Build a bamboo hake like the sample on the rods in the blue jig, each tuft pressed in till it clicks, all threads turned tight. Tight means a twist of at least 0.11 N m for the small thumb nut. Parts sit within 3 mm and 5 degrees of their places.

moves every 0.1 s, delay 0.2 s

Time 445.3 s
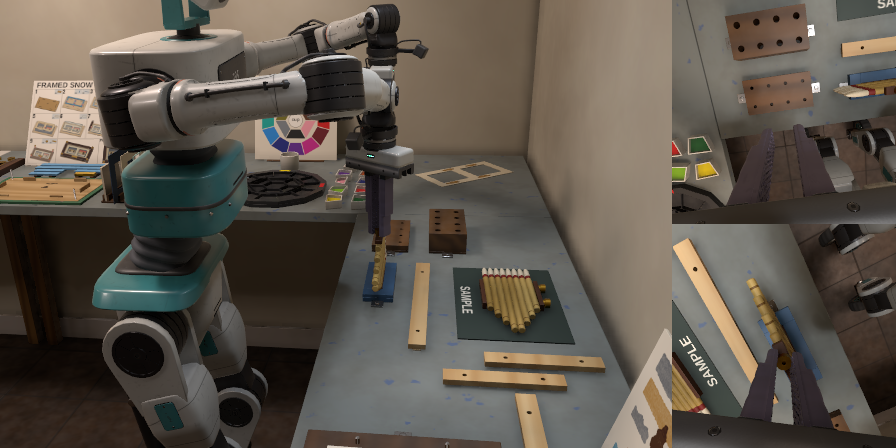C522 R518624551500600500433500574016e499540480 L524597617500600500488500401024e483548678

R501500500500554500500e499493501
R501500500500554500500
R500500500500554500500
R500500500500554500500
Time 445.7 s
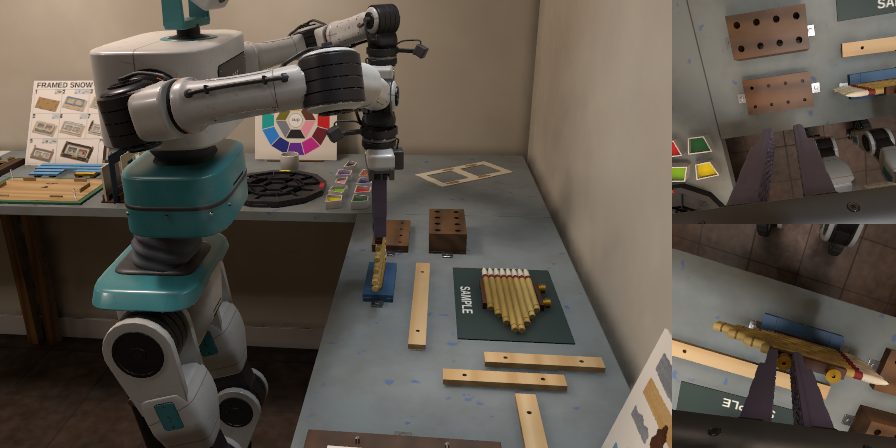C522 R519624551500600500509500600016e499538481 L524597617500600500488500401024e483548678

R500500500500555500500e499492503
R500500500500555499500
R500500500500554499500
R500500500501554500500
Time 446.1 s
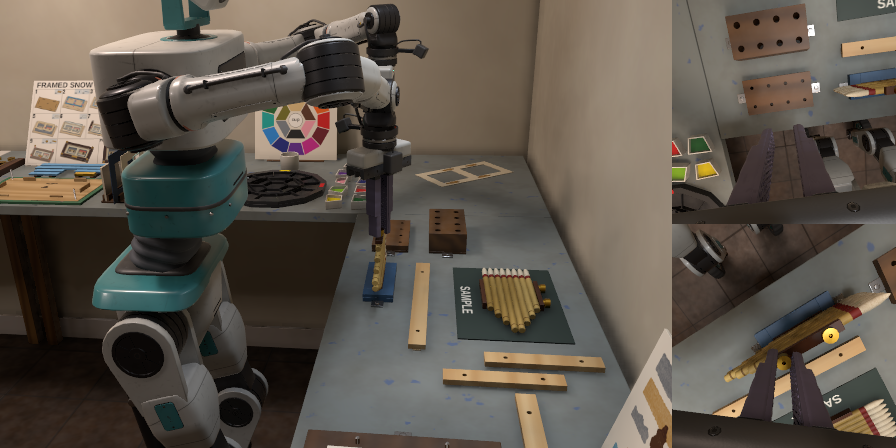C522 R518625551500600500580500560016e498536482 L524597617500600500488500401024e483548678

R501500500501554500500e498490502
R500500500500554500500
R500500500500554499500
R500500500500554499500
